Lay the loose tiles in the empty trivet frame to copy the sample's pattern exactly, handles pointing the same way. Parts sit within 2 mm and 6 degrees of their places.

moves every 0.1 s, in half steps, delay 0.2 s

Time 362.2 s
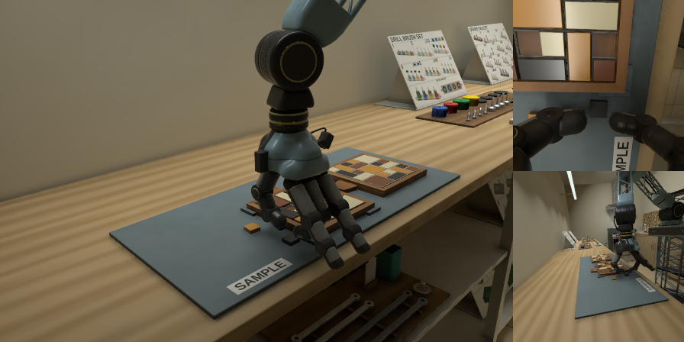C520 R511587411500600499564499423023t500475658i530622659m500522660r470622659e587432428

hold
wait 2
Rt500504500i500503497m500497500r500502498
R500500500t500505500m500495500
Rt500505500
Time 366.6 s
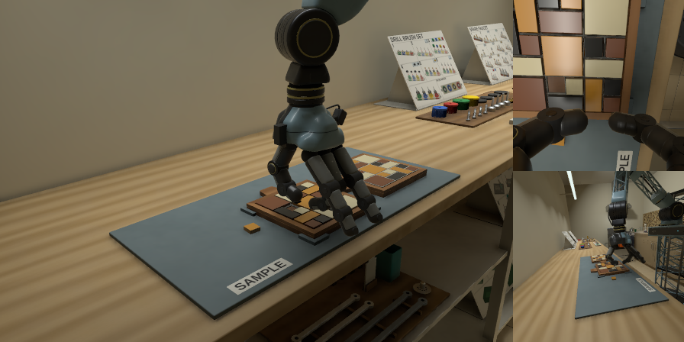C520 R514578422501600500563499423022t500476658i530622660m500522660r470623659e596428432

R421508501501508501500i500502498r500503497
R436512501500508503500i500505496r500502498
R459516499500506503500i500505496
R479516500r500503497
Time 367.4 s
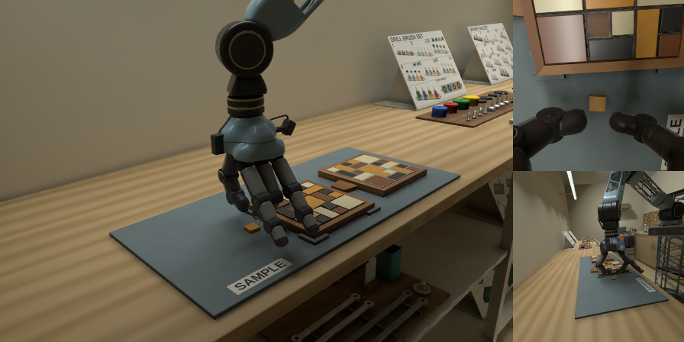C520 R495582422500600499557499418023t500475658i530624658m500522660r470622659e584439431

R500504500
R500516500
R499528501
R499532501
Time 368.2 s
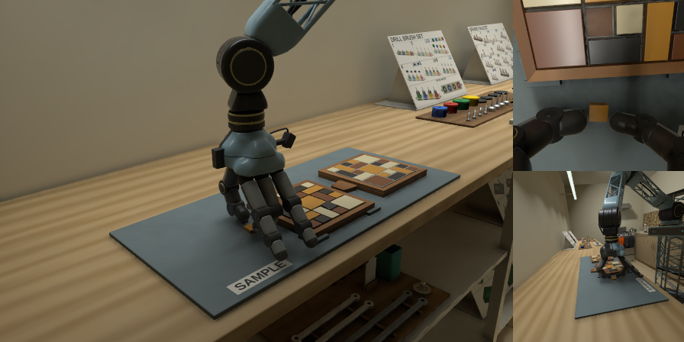C520 R495589422500600499557499418023t500475658i530624658m500522660r470622659e581443432

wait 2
Rt500504500i500501499m500496500r500502498
Rt500505500m500495500
Rt500505500m500495500
Rt500504500m500495500r500503497
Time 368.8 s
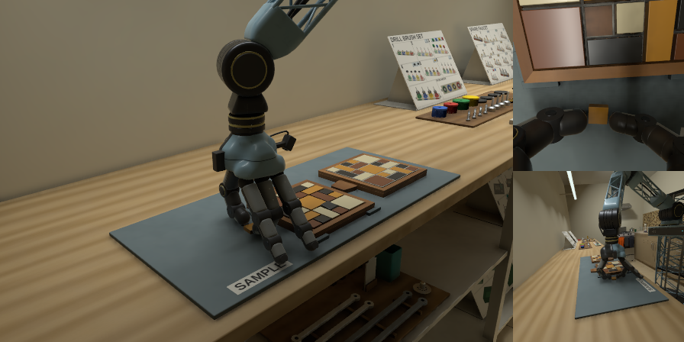C520 R495589422500600499557500418018t500478658i530623659m500519660r470622660e581443432

Rt500503500m500495500
Rt500499499i500501499m500498498r500503497
Ri500499500m500498498r500501499
Ri500499501r500500499
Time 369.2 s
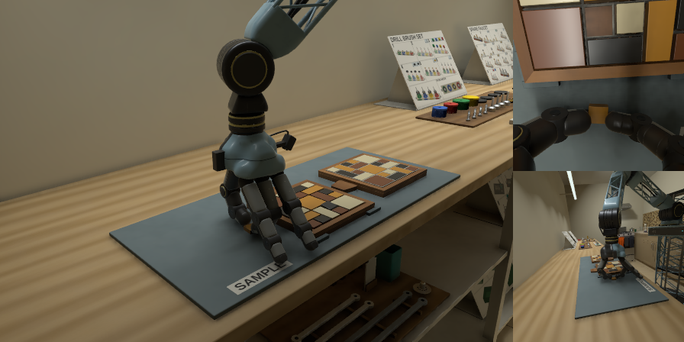C520 R495589422500600499557500418014t500480659i530622659m500517661r470621661e581443432

R500492500t500501499i500499501m500498499r500500499
R500480500r500501499
R507462505500498500500
R519446515500494500500
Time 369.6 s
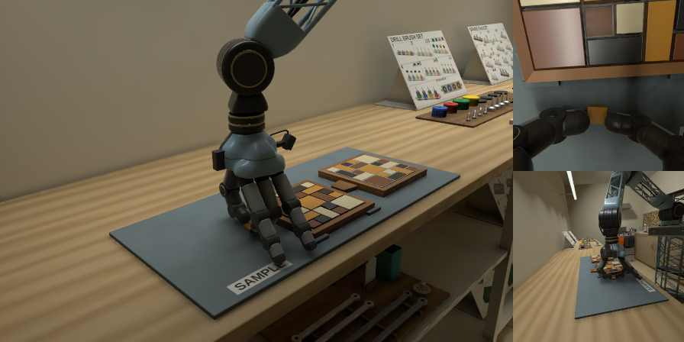C520 R495587422500600499557500418014t500479658i530620661m500516660r470616664e582442432

R541448531500492500500i500499500
R566464551500490500500r500503497
R577490557499490499500
R569510554499492499500i500497502
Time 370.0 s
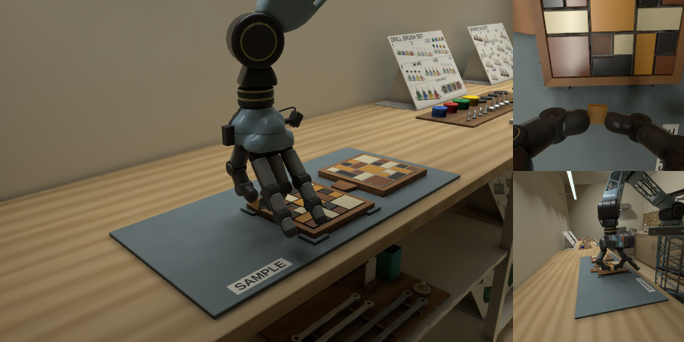C520 R503578428500600500561500421014t500479658i530619662m500516660r470616664e591434434

R549524537499494499500
R526526520500494500500
R511520509
R504510502
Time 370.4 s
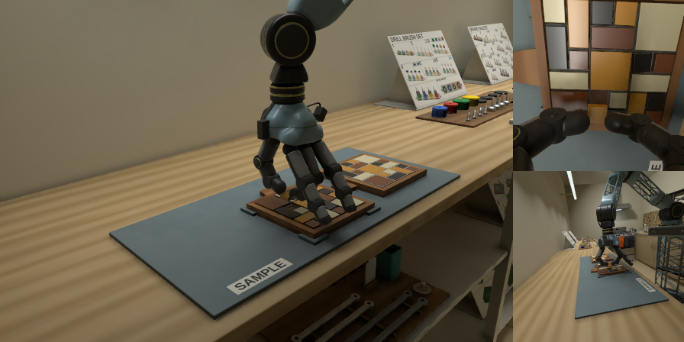C520 R513581436500600499566500424014t500479658i530616663m500516660r470614666e598433440

hold
hold
hold
R499504499
R500510497500498497500
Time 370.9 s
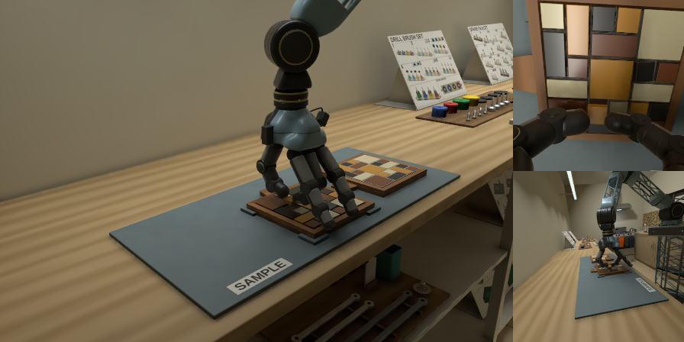C520 R514583437500600500566500425014t500479658i530616664m500516660r470614666e598433440

R500512497
R501512499
R501508501
hold
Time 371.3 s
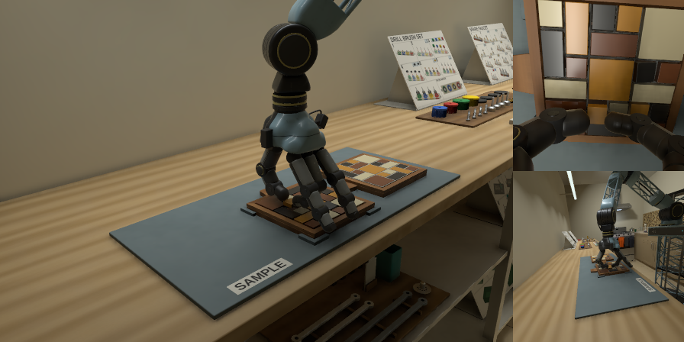C520 R514585436501600500567499425014t500479658i530616664m500516660r470614666e596435440

R500502500
hold
hold
hold
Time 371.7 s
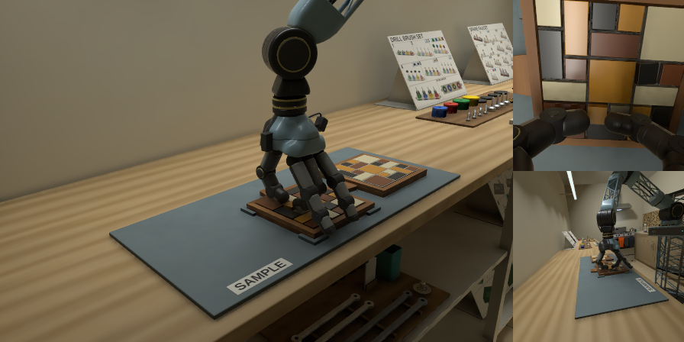C520 R514586436501600500567499425014t500479658i530616664m500516660r470614666e596435440

R500498500m500499500r500503498
R500494500t500501500m500499500r500501500
R500484500t500499500m500501500
R501470501
R504446502t500498500m500502500r500498501
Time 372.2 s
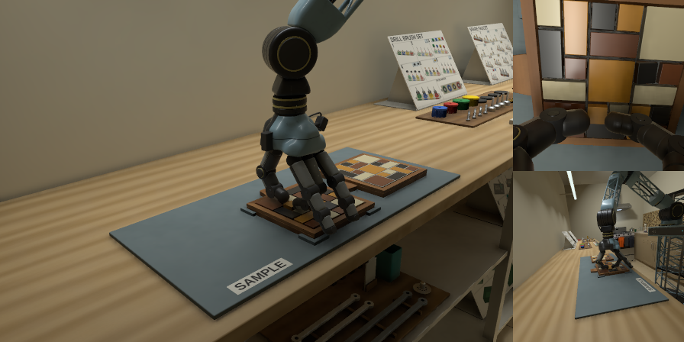C520 R514584436501600500567499425014t500479658i530616664m500517660r470614666e597434440

R508426503t500496500i500504497m500505500r500504497
R518406511t500493500i500506495m500509500r500508494
R531396520t500490501i500507495m500511500r500510492
R542394529t500488500i500505496m500512500r500507494
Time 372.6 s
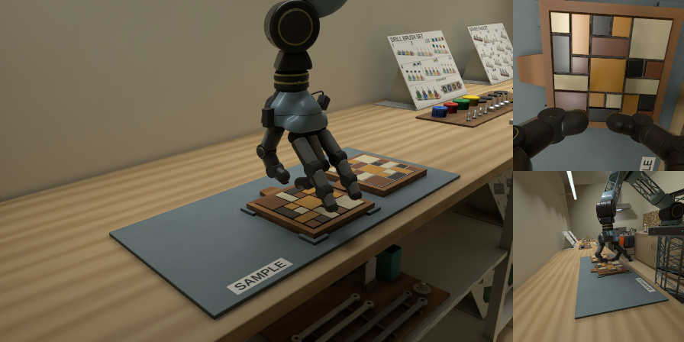C520 R516570437501600500567499425022t500475658i530619662m500521660r470617664e604426438

R551400533t500491501i500503497m500509500
R549416531m500506500r500504497
R542430527
R529452520t500499500i500503497
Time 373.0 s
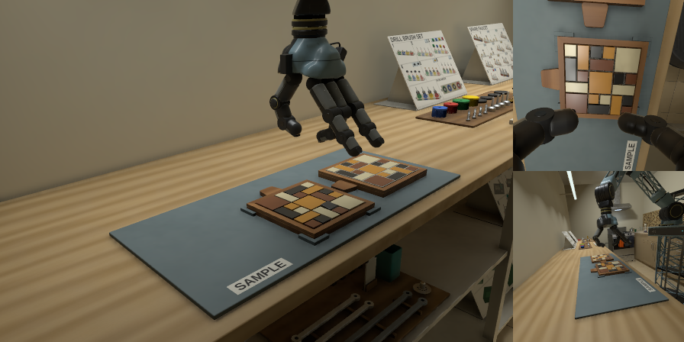C520 R525550443500600500567500425045t500465658i530620661m500533660r470622660e619414434

R519470512i500503497
R508486506i500503497
R503496503500500500500i500506495
Ri500507494
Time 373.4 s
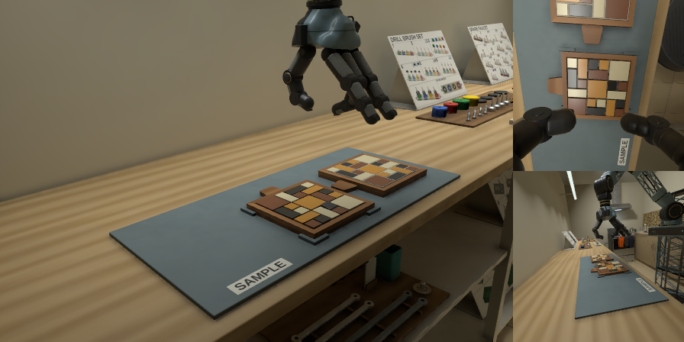C520 R529542446501600500567499425047t500464658i530618663m500534660r470625657e625410432

hold
R501502499
R502514493
R503532489
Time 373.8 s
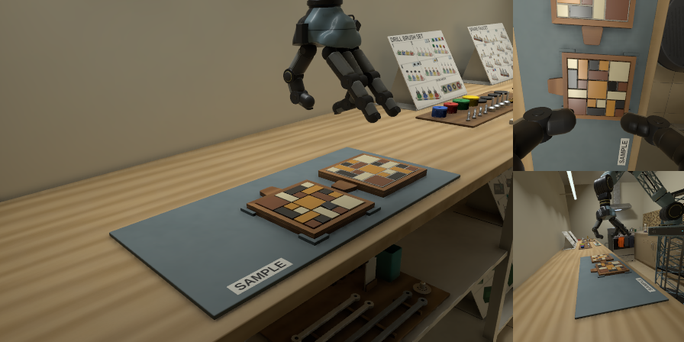C520 R530543446500600500567500425047t500464658i530624658m500534660r470625657e625410432

R505554482
R507568478
R507578472
R509582471e468528518
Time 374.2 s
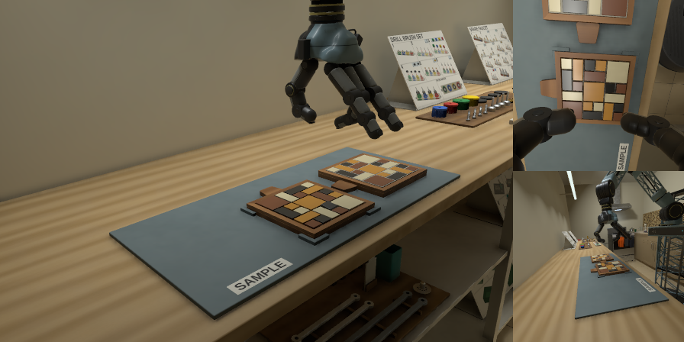C520 R531553443501600500567499425047t500464658i530625657m500534660r470625657e622413434

R509586468
R509584471
R507574472
R507560478
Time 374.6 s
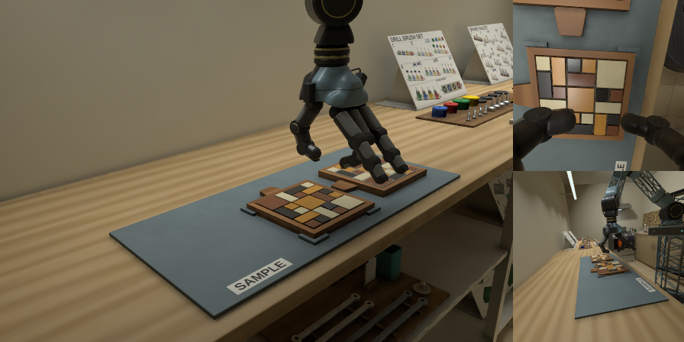C520 R532570437501600500566499425047t500464658i530625657m500534660r470625657e614419437

R505542485
R503526489
R502512496
R501502499500502500500
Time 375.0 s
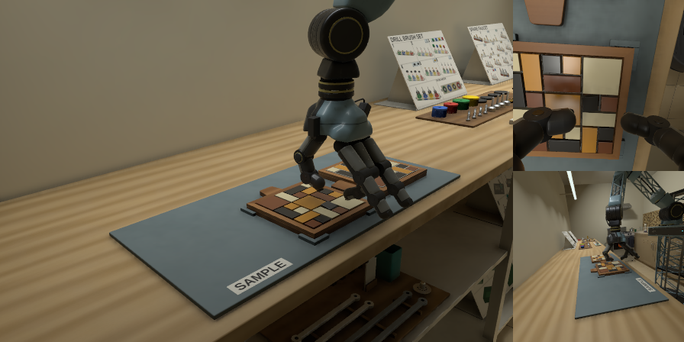C520 R533580433501600500567499425047t500464658i530625657m500534660r470625657e608423438

hold
hold
R500512500
R500522500
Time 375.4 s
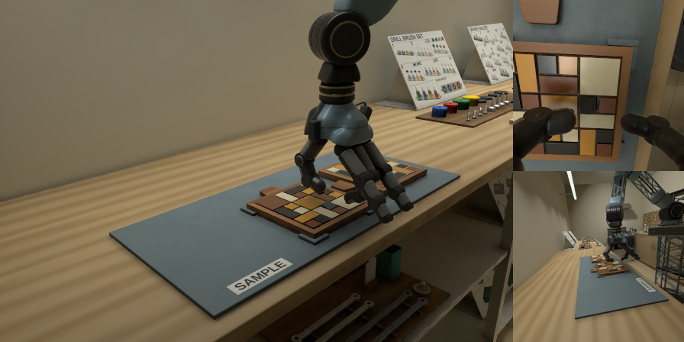C520 R533580433501600500566499425047t500464658i530625657m500534660r470625657e608423437

R499524501499500501500
R499518501
R501512501
hold
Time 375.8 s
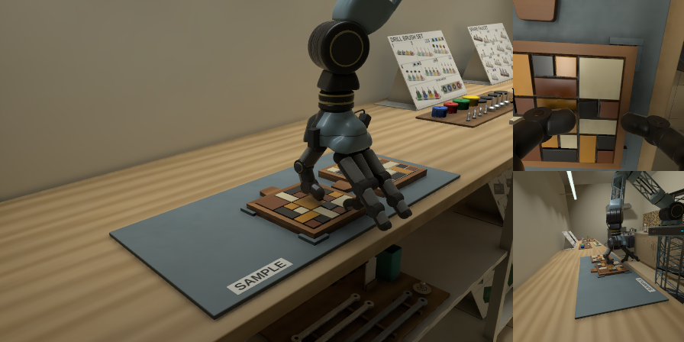C520 R533584433500600499566499425047t500464658i530625657m500534660r470625657e606426439

hold
R501500499
hold
hold
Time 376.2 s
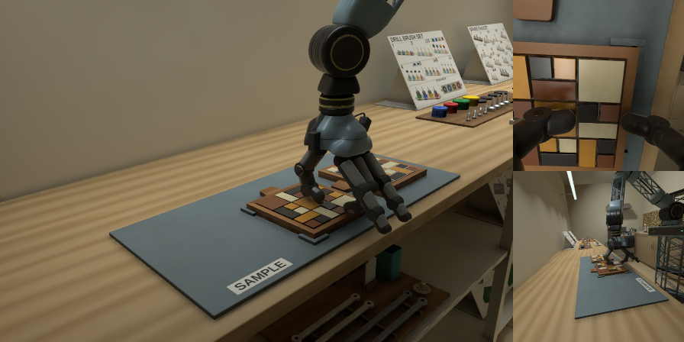C520 R533585433500600499566499425047t500464658i530625657m500534660r470625657e606426439

R501500499
R504500496
R506500495
R505500493
R503500495
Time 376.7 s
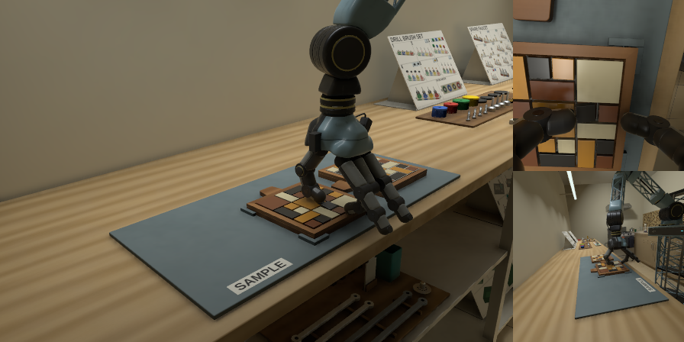C520 R534585433500600499566499425047t500464658i530625657m500534660r470625657e606425439

R503500497
hold
hold
hold
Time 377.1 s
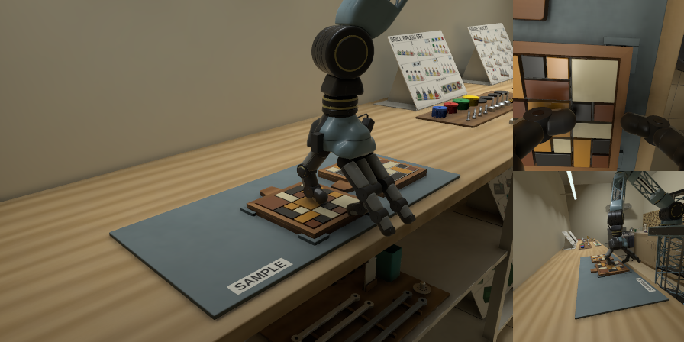C520 R535585432500600499566499425047t500464658i530625657m500534660r470625657e606425438

R499498501
R497492503
R497484503
R500474500
R500470500
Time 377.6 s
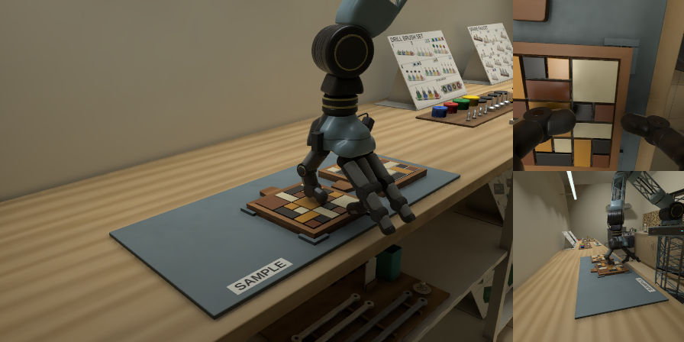C520 R534584432500600499566499425047t500464658i530625657m500534660r470625657e607425438

R501474501
R500482500
R500492500
hold
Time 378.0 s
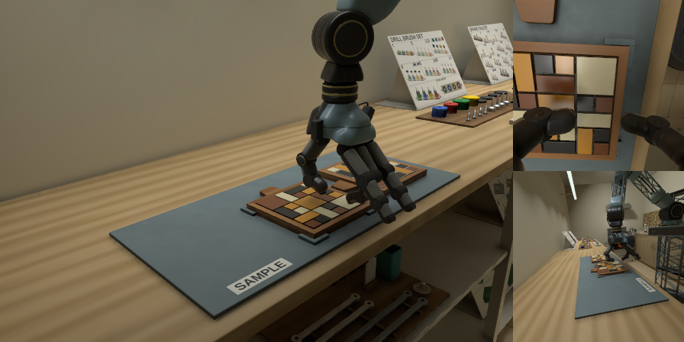C520 R534579432500600499566499425047t500464658i530625657m500534660r470625657e610422437

hold
R500488500
R500474500
R501454501
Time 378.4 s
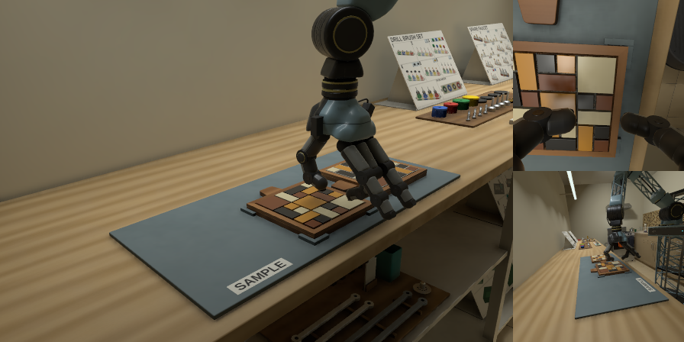C520 R534578432500600499566499425047t500464658i530625657m500534660r470625657e610421437

R500438506
R496420514
R493410522
R489410536
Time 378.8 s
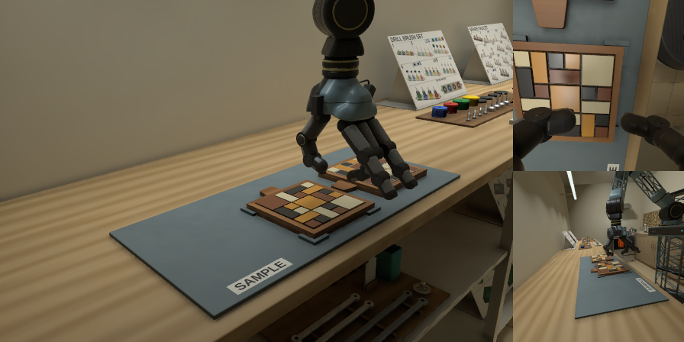C520 R534566433500600499566500425047t500464658i530625657m500534660r470625657e617415434

R485416546
R483430547
R485444543
R490462531
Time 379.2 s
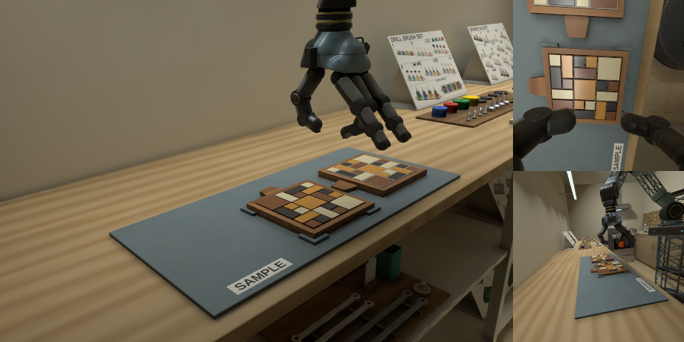C520 R531548442500600499566500425047t500464658i530625657m500534660r470625657e625411433

R495476521
R495488510
R497496503
hold
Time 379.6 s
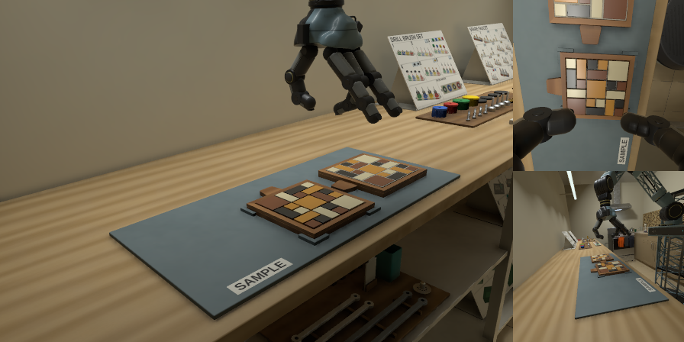C520 R530542446500600499566499425047t500464658i530625657m500534660r470625657e626411433

hold
hold
hold
hold
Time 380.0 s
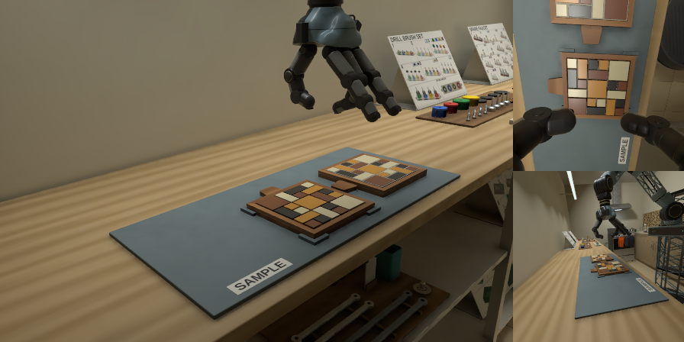C520 R530542446500600499566499425047t500464658i530625657m500534660r470625657e626411433

hold
hold
hold
hold
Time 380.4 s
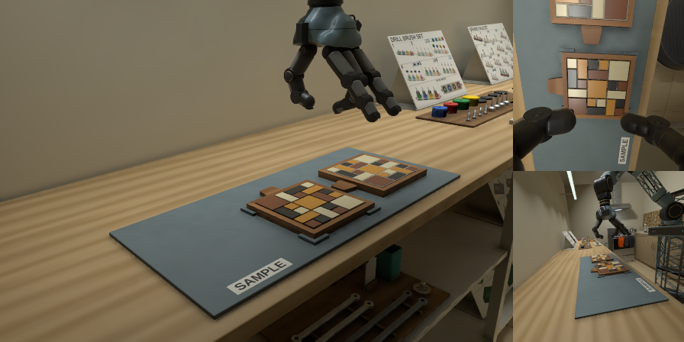C520 R530542446500600499566499425047t500464658i530625657m500534660r470625657e626411433

done
